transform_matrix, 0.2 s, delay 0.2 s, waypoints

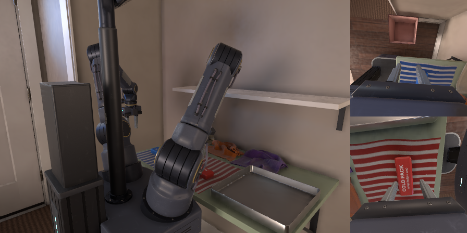R 371 22 86, 0 0 -100, -100 0 0, 60. L 300 474 150, 0 0 -100, 100 0 0, 41. Base. Camera -321 -630 489, 64 74 -22, 76 -65 -1
right matrix: 0.002 -1.000 -0.001 0.371 -1.000 -0.002 0.000 0.022 0.000 0.001 -1.000 0.086; gripper: 0.060
left matrix: 0.000 1.000 0.004 0.300 1.000 0.000 -0.002 0.474 -0.002 0.004 -1.000 0.150; gripper: 0.041
base: 0.000 0.000 0.000

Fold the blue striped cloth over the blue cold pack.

right matrix: 0.002 -1.000 0.002 0.372 -1.000 -0.002 0.000 0.022 0.000 -0.002 -1.000 0.085
left matrix: -0.016 1.000 0.004 0.300 1.000 0.016 -0.001 0.473 -0.001 0.004 -1.000 0.150
base: 0.000 -0.001 -0.001
